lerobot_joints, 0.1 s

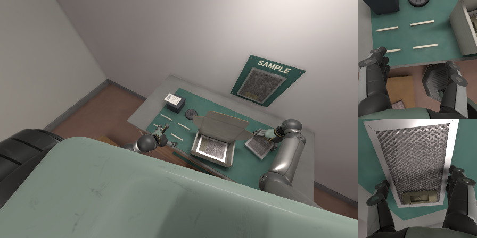R joints 21 11 28 65 -28 -89 -55, 539 -451 48, 0 2 -100, 59 81 1, 126, tips 0 -71 145, 23 72 147, 0 72 147, -23 72 147. L joints -20 45 -38 132 10 -61 112, 364 168 138, 54 -13 -83, -41 -90 -13, 126, tips 0 73 145, 23 -72 147, 0 -71 147, -23 -71 147. Torso joints 915. Base. Head 16 60. Camera 118 18 825, 48 14 -86, 28 -96 0
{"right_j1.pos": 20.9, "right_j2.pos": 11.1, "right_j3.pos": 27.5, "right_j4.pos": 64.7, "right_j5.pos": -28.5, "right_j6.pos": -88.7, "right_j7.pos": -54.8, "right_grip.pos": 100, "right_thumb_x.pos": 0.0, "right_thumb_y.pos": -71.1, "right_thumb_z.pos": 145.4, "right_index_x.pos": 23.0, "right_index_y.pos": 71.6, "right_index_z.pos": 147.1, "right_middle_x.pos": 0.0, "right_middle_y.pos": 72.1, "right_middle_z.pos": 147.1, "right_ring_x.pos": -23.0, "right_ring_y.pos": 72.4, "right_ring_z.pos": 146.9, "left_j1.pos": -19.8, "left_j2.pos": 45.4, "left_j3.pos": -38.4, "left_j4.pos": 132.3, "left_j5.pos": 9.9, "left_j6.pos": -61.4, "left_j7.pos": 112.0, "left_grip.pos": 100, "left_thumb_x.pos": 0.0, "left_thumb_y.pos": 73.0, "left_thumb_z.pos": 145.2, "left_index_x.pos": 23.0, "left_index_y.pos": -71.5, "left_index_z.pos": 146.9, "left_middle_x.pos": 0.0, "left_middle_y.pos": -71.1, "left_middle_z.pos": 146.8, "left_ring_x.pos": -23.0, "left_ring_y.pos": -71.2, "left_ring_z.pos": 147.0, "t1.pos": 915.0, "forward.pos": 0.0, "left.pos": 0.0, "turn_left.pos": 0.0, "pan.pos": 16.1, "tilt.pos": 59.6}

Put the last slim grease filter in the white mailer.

{"right_j1.pos": 18.9, "right_j2.pos": 8.2, "right_j3.pos": 30.6, "right_j4.pos": 74.0, "right_j5.pos": -29.8, "right_j6.pos": -94.8, "right_j7.pos": -53.8, "right_grip.pos": 88, "right_thumb_x.pos": 0.0, "right_thumb_y.pos": -53.1, "right_thumb_z.pos": 149.5, "right_index_x.pos": 23.0, "right_index_y.pos": 62.9, "right_index_z.pos": 149.7, "right_middle_x.pos": 0.0, "right_middle_y.pos": 64.4, "right_middle_z.pos": 149.6, "right_ring_x.pos": -23.0, "right_ring_y.pos": 64.9, "right_ring_z.pos": 149.3, "left_j1.pos": -19.8, "left_j2.pos": 45.5, "left_j3.pos": -38.4, "left_j4.pos": 132.3, "left_j5.pos": 10.1, "left_j6.pos": -61.3, "left_j7.pos": 111.9, "left_grip.pos": 100, "left_thumb_x.pos": 0.0, "left_thumb_y.pos": 73.3, "left_thumb_z.pos": 145.1, "left_index_x.pos": 23.0, "left_index_y.pos": -71.6, "left_index_z.pos": 146.9, "left_middle_x.pos": 0.0, "left_middle_y.pos": -71.4, "left_middle_z.pos": 146.8, "left_ring_x.pos": -23.0, "left_ring_y.pos": -71.3, "left_ring_z.pos": 146.9, "t1.pos": 915.0, "forward.pos": 0.0, "left.pos": 0.0, "turn_left.pos": 0.0, "pan.pos": 16.1, "tilt.pos": 59.6}
